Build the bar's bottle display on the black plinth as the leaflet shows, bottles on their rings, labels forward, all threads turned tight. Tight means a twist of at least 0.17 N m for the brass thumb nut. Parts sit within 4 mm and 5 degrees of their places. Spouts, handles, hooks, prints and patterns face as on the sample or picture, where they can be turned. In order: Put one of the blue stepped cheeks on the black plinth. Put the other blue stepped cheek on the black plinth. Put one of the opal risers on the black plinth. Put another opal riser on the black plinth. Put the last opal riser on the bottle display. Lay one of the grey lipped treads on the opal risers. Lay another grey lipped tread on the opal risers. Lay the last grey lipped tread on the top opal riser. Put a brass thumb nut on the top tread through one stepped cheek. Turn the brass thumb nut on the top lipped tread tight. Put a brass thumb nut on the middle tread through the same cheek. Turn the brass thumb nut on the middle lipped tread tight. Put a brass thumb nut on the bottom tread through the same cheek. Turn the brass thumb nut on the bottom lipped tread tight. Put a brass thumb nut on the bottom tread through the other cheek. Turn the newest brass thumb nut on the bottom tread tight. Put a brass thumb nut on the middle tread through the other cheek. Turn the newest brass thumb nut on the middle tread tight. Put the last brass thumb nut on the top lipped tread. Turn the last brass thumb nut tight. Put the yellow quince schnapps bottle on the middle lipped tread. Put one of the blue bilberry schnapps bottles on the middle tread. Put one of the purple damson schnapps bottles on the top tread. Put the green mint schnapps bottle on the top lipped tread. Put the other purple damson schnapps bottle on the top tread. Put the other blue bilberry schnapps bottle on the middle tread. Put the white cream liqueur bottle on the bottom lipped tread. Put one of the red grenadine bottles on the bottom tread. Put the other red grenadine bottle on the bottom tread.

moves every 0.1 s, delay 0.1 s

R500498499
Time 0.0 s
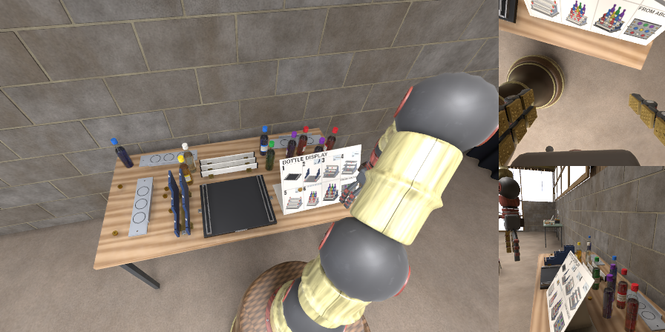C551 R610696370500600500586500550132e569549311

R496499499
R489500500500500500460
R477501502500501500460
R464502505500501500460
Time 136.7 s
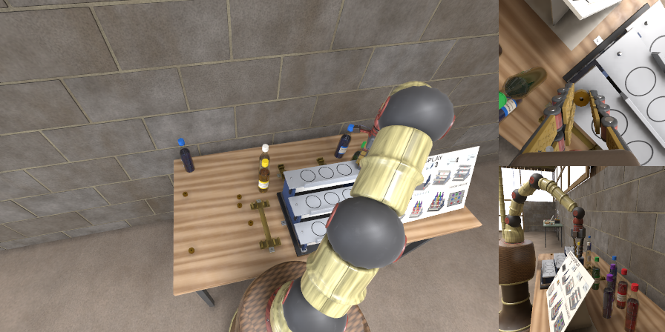C551 R624690407500600499446500416022e576566330

R499497499501563500500
R499497499500563499500
R499497499500563499500
R499497499500550500500
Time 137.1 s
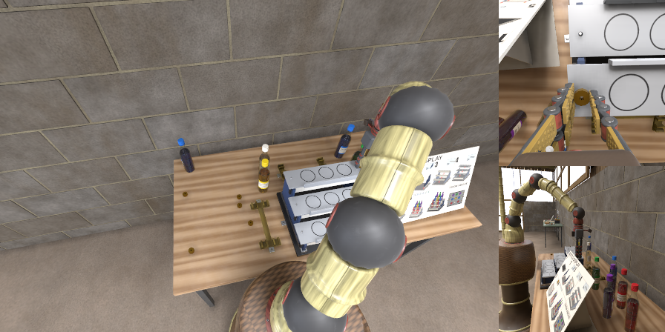C551 R623690408500600499401500488022e576566330

R498497498500527500500
R499497499
hold
hold
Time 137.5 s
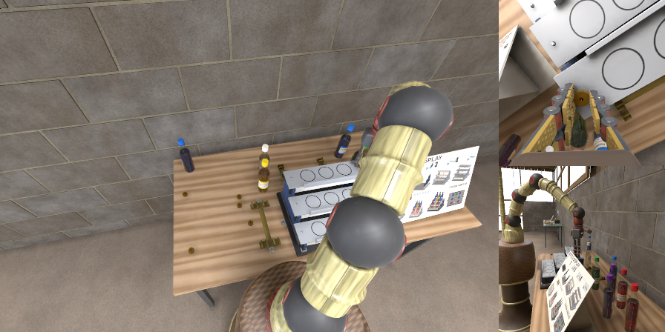C551 R623690408500600499405501533022e576566331

R499497500501501500512
hold
hold
hold
hold
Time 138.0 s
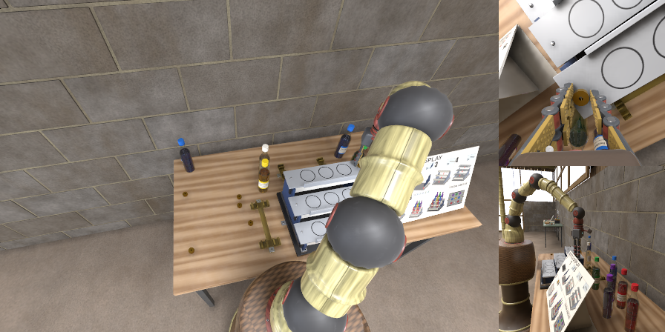C551 R623690408500600500406500533029e576566331

R500499498
R500496498
R500489498
R497480497500498500500
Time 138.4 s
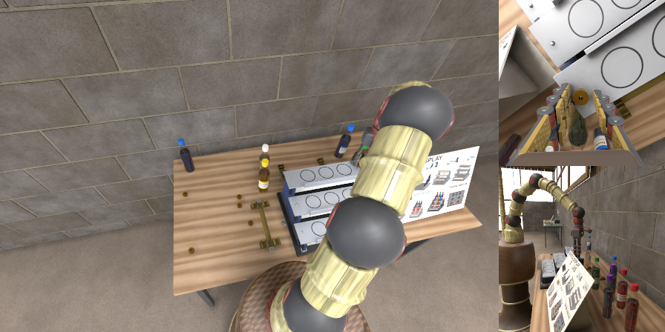C551 R623689408500600500406500534034e576566330

R491474495500496500500
R480474492500490500508
R468477487500482500500
R458483483499473500500
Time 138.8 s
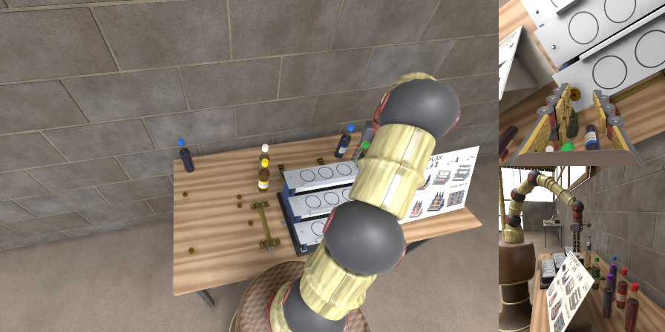C551 R618680406500600500403500523034e572560326

R455489482499467500500
R455494483499464500500
R457497483499463501500
R459499484500462501500
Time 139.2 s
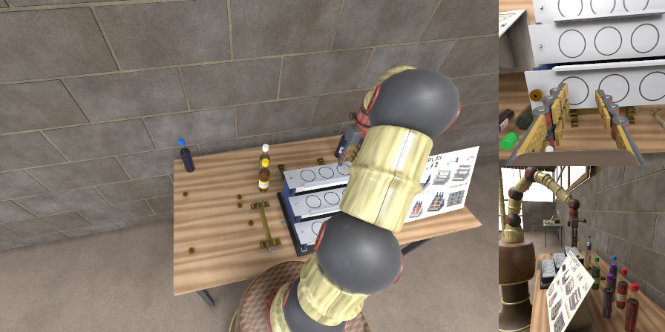C551 R597676398501600500405501468042e560551317

R461500484500461501500
R462500484499461501500
R463500485499461501500
R464501486500461501500
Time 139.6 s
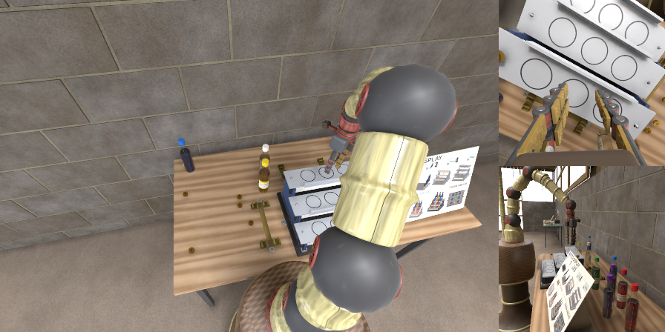C551 R583677393501600499432500426042e554547312

R464502485500461501500
R464502485499461501500
R465502486499461500500
R466503486500461500500
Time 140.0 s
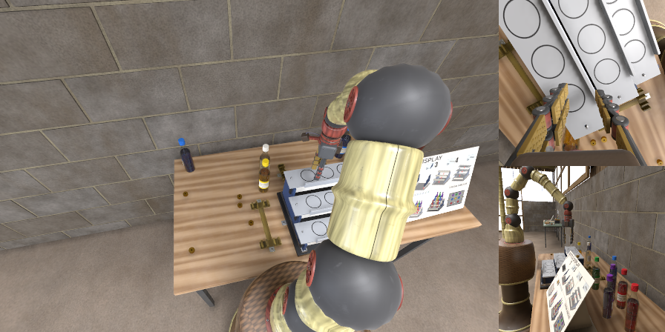C551 R568678387501600500484500401042e548545307

R465504486500461501500
R465504486499461501500
R465506486499460501500
R465507486500460501500
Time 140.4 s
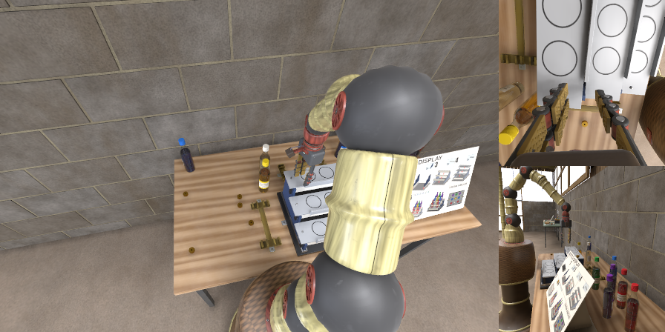C551 R553680382501600499541499409042e543543303

R464509485500461501500
R463510485500462501500
R462513485500462501500
R461516484500463501500
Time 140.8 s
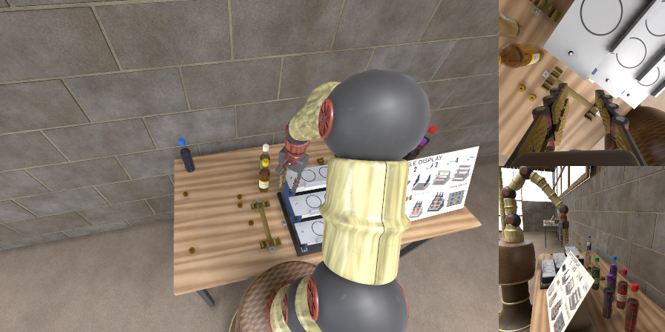C551 R538685376501600500584499446042e538543301

R460520484500464501500
R460526484500465501500
R460532484500468501500
R462539485500473501500
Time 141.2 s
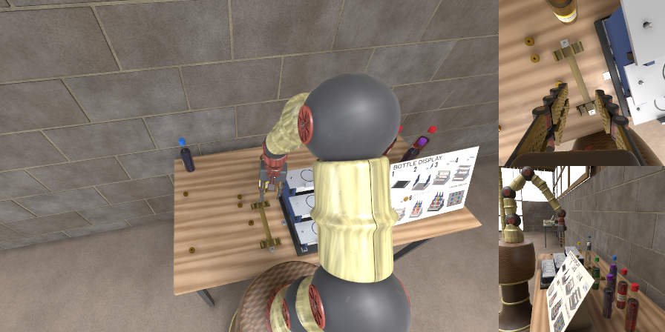C551 R521695370501600500600499496042e533545302

R466545487500478501500
R473549489500483501500
R480552492500488501500
R488549494500493501500
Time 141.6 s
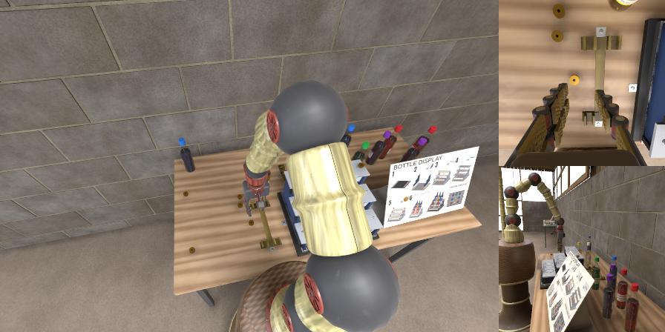C551 R508715364501600499597499526042e524553313

R494542497501497501500
R498531498501499501500
R500520498
R500510499
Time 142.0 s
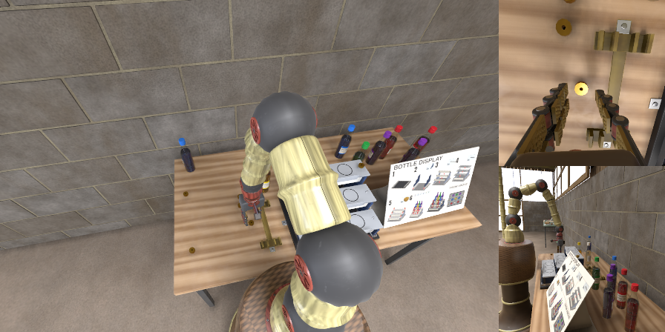C551 R505732362501600499595499531042e518566325

hold
hold
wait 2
R501499500
R503499501
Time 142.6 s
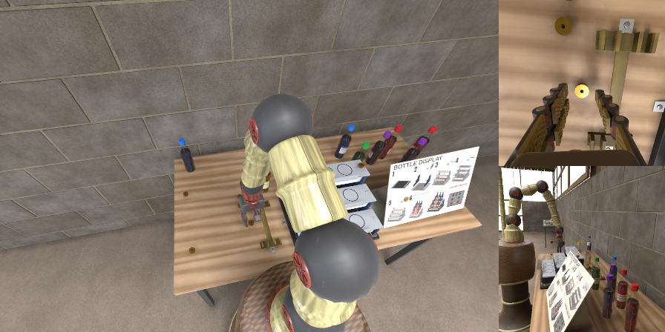C551 R505733363501600500595500531042e518567326

R503499501
hold
hold
R500500499
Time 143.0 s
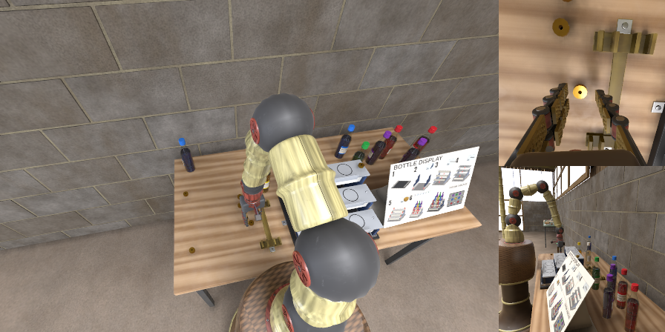C551 R506734363500600500595500531042e518567326

R499503499
R498507498
R499510498
R500511499
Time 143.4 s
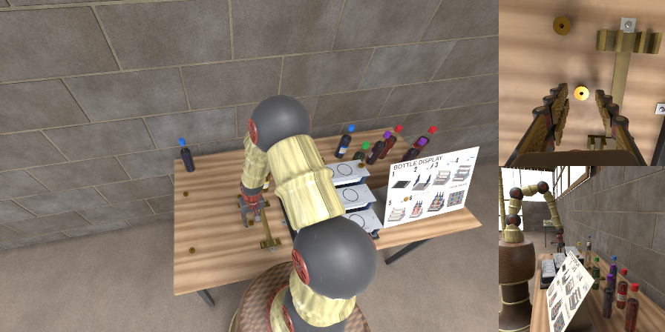C551 R505736363501600499595500531042e517568327

R500510500
R501508500
hold
R501500499
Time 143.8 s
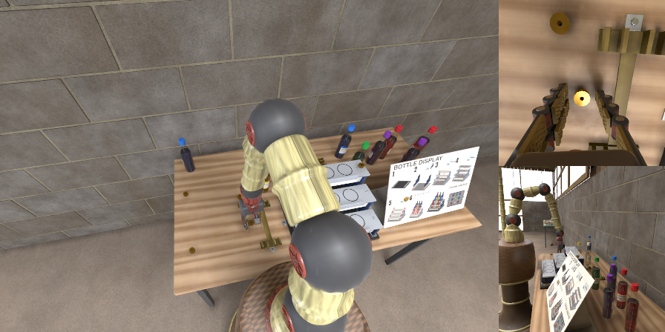C551 R505741363501600500595500531042e516572330

hold
R500499499500500501470
hold
hold
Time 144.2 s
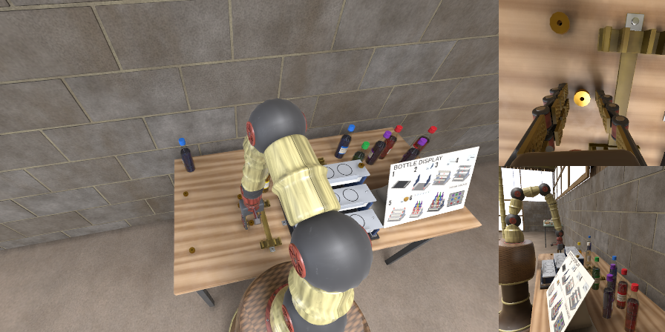C551 R505741363500600500595500531042e516572330

hold
hold
hold
hold
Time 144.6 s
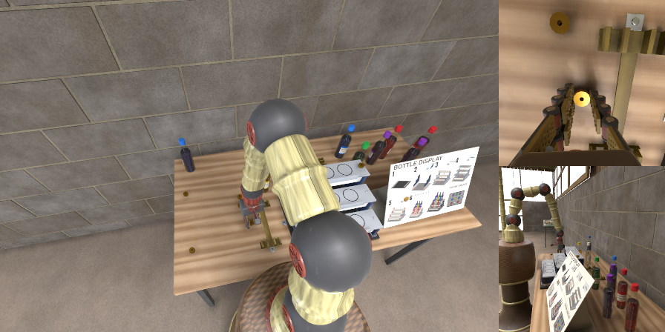C551 R505741363500600500595500531023e516572330

hold
hold
hold
hold
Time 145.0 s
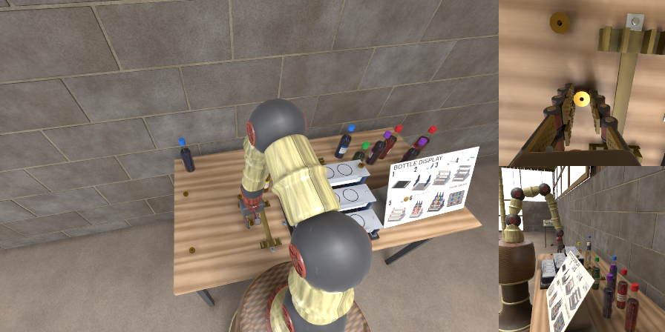C551 R505741363500600500595500531022e516572330

hold
R501491499
R502482499
R504468498
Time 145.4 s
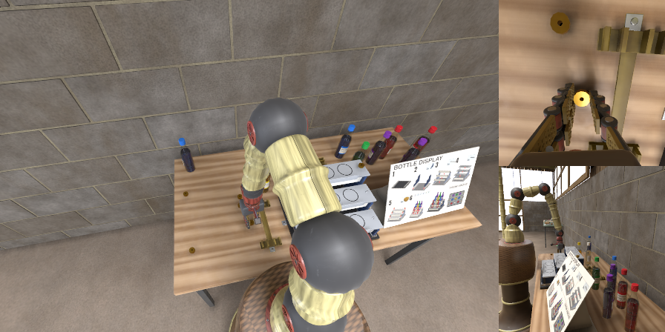C551 R505739362500600500595500531022e517571330

R507457496500498500500
R515450494500496500500
R523449492499493499500
R533452494499490499500
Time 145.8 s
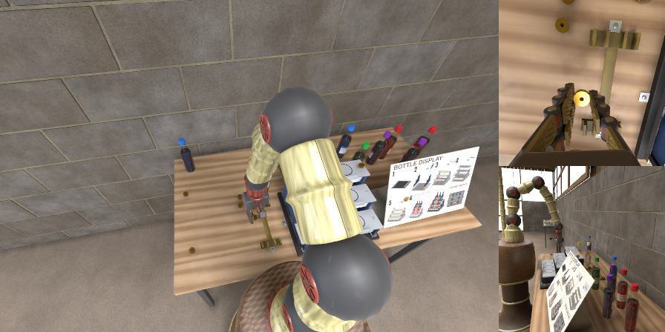C551 R510721361499600500594501535022e522559319

R541457496499486499500
R550464499499482499500
R556469502500478499500
R559474504500475499500
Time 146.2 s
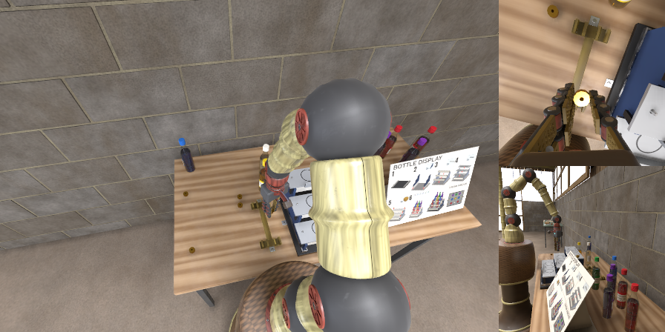C551 R527704361499600500584501555022e533548305

R559479506500472499500
R559484508500470498500
R559487510500469498500
R559490510500468498500
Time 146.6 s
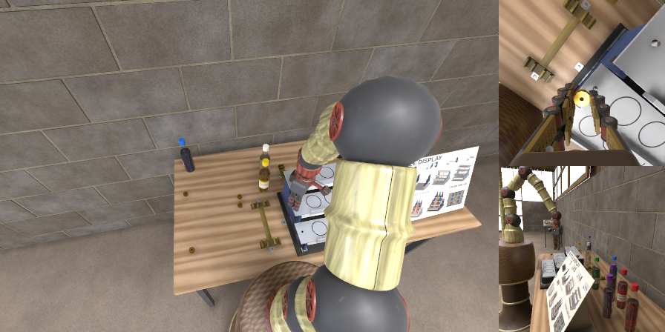C551 R552697364499600500555501584022e542544300

R559492511500467498500
R559494511500467498500
R559495512500467499500
R559495513500468499500
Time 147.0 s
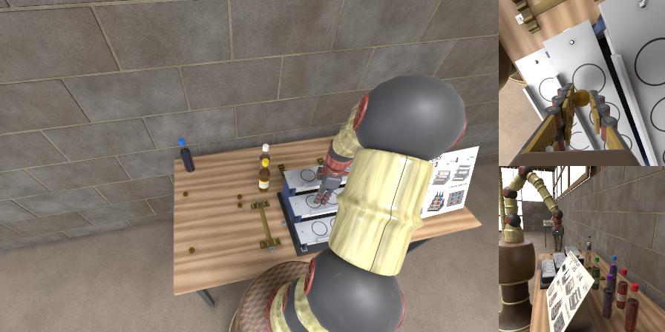C551 R576694369499600499511501599022e551546303

R559496514501469499500
R559497514501470498500
R560498515501471498500
R559501515500474499500
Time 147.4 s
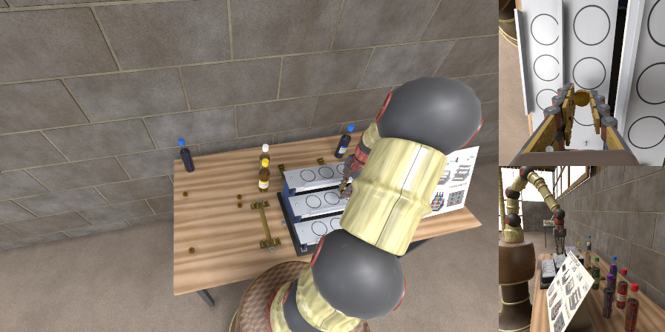C551 R600693375499600500467500594022e561550309

R557504515500478499500
R549508513500483499500
R537510510501488499500
R522510506501493498500
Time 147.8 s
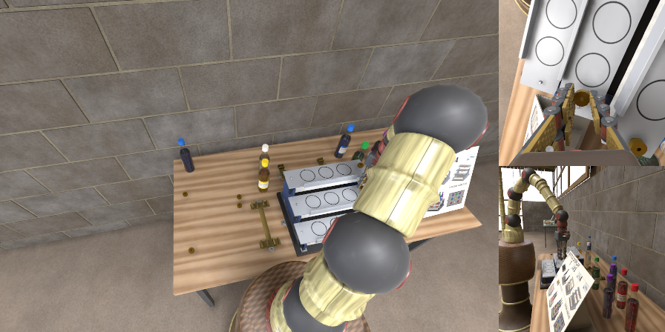C551 R622696381499600499441500581022e574557317

R510509502
R503505499500499499500
R501501499
hold
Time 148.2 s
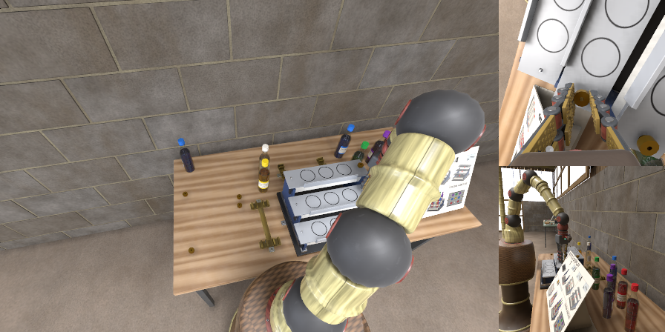C551 R626700383500600499437501578022e578561320

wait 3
R499498498
hold
R499497498
hold
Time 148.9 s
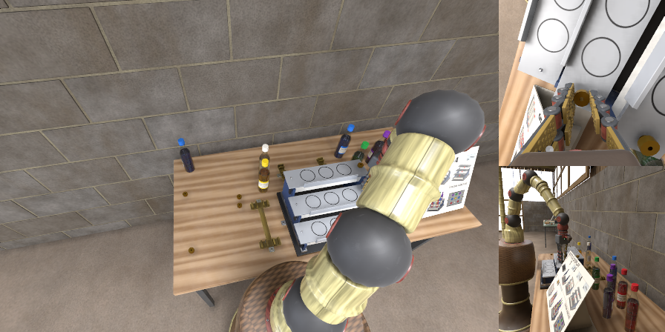C551 R626700383500600499437501578022e578561320

R499498499
hold
R502500500
R506502503
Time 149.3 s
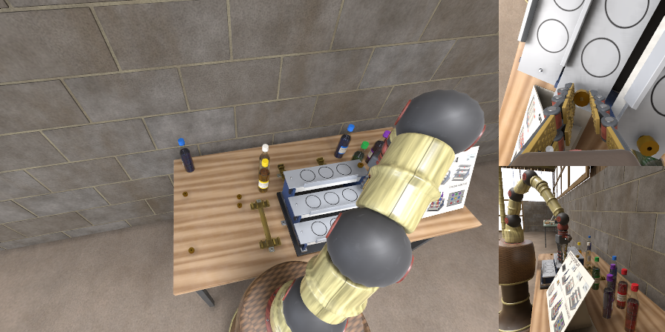C551 R626700383500600499437501578022e578561320

R507504504501500500500
R505505503
R502506500
R499505498
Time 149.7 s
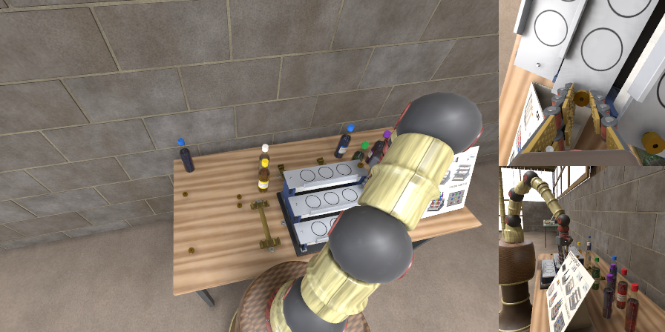C551 R628702384500600500438500578022e580563321

R499504498
Re501509500
hold
hold
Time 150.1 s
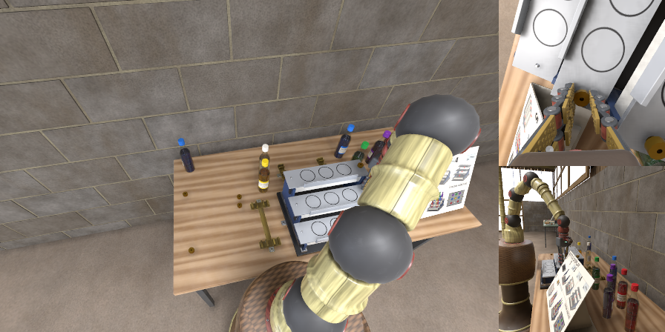C551 R629704385500600500438500578022e580564322

hold
R500500499500524500500
R500500499500549500500
R500500499500561500500
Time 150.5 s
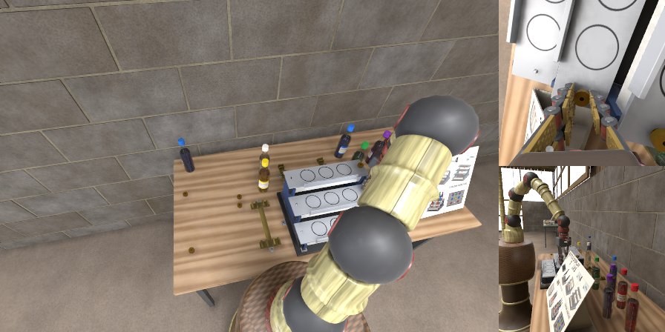C551 R629704385500600500457500590022e580565322

R500500499500562500500
R500500499500562500500
R501500499500562500500
R501500499500562500500
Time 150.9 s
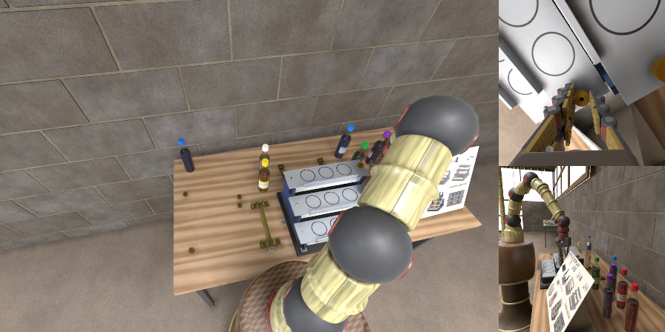C551 R629704385500600500544500590022e581565322

R501500499500562500500
R501500499500562500500
R501500498500562500500
R501500498500562500500
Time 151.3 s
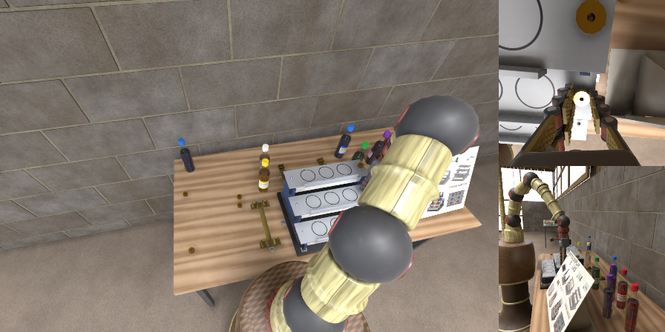C551 R629704385500600500598500522022e581565322

R501500498500562500500
R500500498500562500500
R500500498500562500500
R500500498500562500500
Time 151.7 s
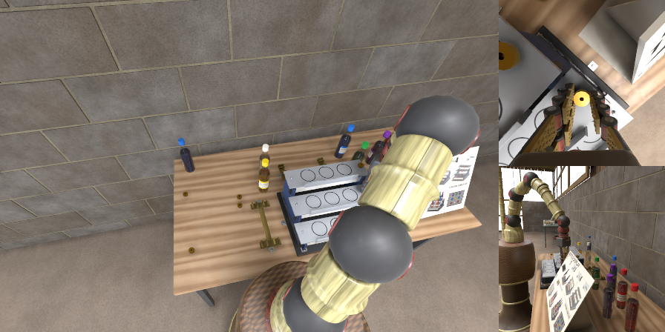C551 R629704384500600500578500437022e581565322

R500500498500562500500
R500500498500562500500
R500500498500562500500
R500500498500562500500
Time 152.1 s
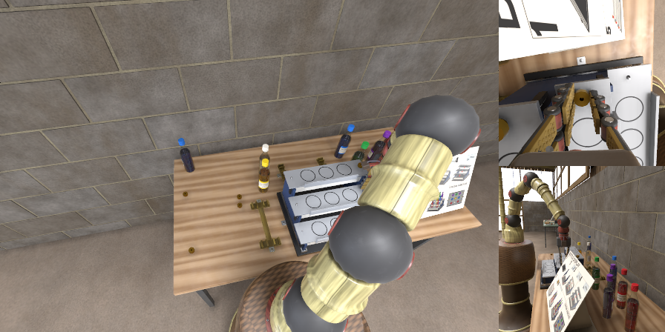C551 R629704384500600500499500400022e581565322

R499500498500562500500
R499500498500562500500
R499500498500562500500
R499500498500562500500
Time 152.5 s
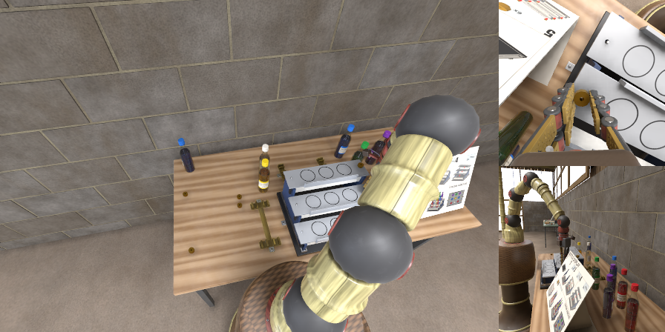C551 R629704384500600500421499438022e581565322

R499500498500562500500
R499500499500562500500
R499500499500558500500
R499500499500537500500
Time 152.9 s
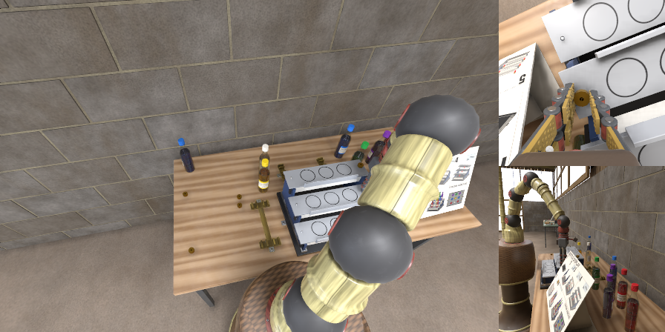C551 R629704385500600500403500523022e581565322

R499500499500514500500
R499500499500503500500
hold
hold
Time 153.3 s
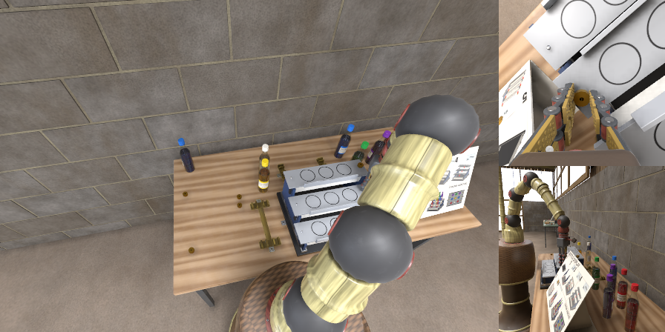C551 R629704385500600500410500544022e580565323

R499500499500500500511
hold
hold
hold
hold
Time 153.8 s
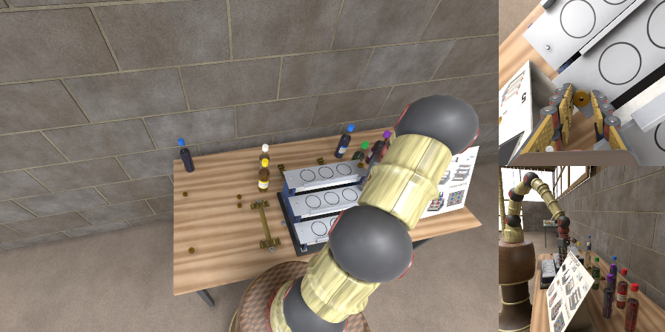C551 R628705385500600500410500544032e580565322

hold
R500498498500496500500
R500498498500475500500
R500498498501453500500
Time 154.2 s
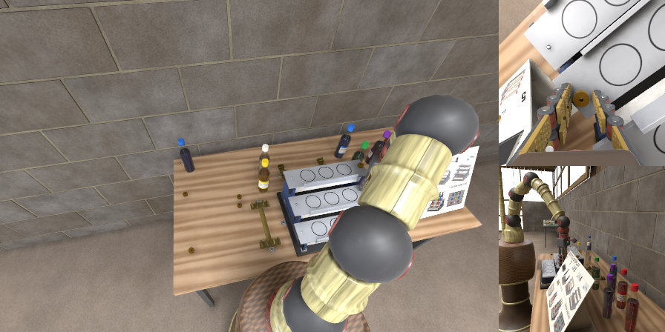C551 R628704384500600499408500538033e580565322

R500498498501441500500
R500498498500439500500
R500498498500439500500
R500498499500439500500
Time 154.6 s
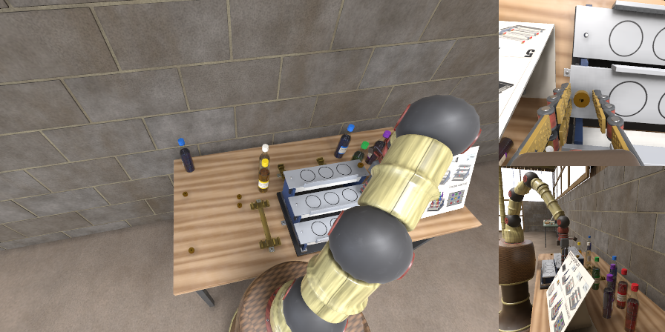C551 R629704384500600500410500456033e580565322

R500498499500438500500
R500498499500438500500
R500499498500439500500
R500498498501439500500
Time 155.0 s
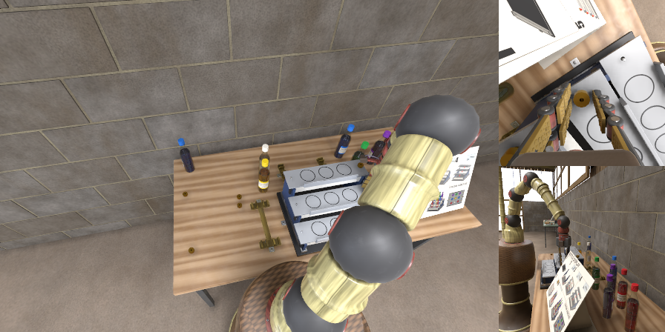C551 R629704384500600499479499402033e581565322

R500498498501439500500
R500498499500439500500
R500499499500439499500
R500498500500438500500
